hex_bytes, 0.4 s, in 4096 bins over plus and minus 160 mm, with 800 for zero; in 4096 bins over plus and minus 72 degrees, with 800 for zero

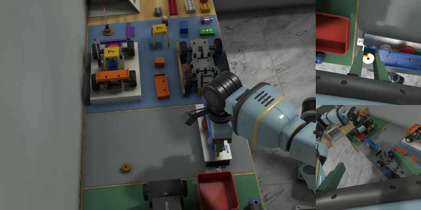R 239 731 1186, -34 48 -81, -90 10 43, 110. L 110 1015 738, 0 100 0, -2 0 100, 22. Base. Camera 1887, -4 75 65, 100 5 0

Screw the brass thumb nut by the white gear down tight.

800800800800800800000801806802800804D73E45800800800
